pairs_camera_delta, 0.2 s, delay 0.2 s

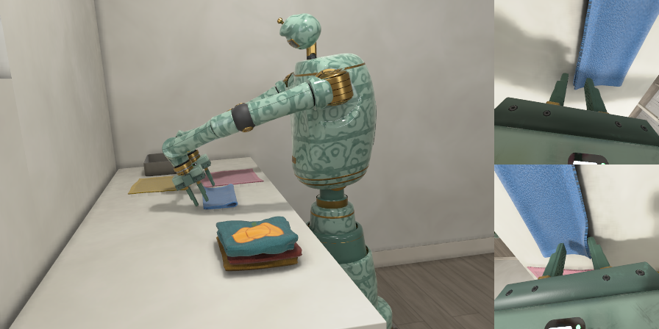R -165 87 1746, 44 87 23, -90 44 6, 40. L -169 131 1548, 43 88 21, 90 -43 -6, 30. Base. Camera 1282, -6 -97 -22

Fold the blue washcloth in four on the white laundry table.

R: position x=-17 y=-6 z=-3 rotation rx=-0.2 ry=-1.2 rz=+5.2 | L: position x=-10 y=-14 z=-4 rotation rx=-0.2 ry=-1.2 rz=+5.3 | base forward=+0 left=+0 turn_left=+0.0
